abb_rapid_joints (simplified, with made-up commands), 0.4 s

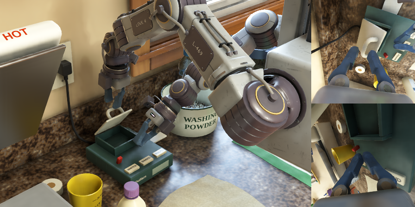R joints 88 0 54 74 5 -4 -8, 434 132 86, 20 74 -64, 9 -67 -74, 0. L joints 125 -11 1 74 -5 -40 -76, 524 147 181, 18 0 -98, -98 -1 -18, 18. Torso joints 731. Base. Camera -317 814 784, 62 -61 -50, -70 -72 1
T_ROB_R: MoveAbsJ [87.9,0.3,54.1,73.5,4.7,-4.0,-8.5], v10, fine, tool0;
T_ROB_R: g_MoveTo 0.0;
T_ROB_L: MoveAbsJ [125.1,-10.7,0.6,74.0,-5.1,-40.4,-76.4], v10, fine, tool0;
T_ROB_L: g_MoveTo 18.0;
Set_torso [731.4];
Set_base [0.0,0.0,0.0];

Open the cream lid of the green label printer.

T_ROB_R: MoveAbsJ [91.2,-3.0,53.9,69.8,7.6,0.0,-8.1], v80, fine, tool0;
T_ROB_R: g_MoveTo 0.8;
T_ROB_L: MoveAbsJ [128.4,-8.6,-0.1,75.8,-5.9,-43.1,-76.7], v50, fine, tool0;
T_ROB_L: g_MoveTo 62.1;
Set_base [0.0,-0.1,0.0];
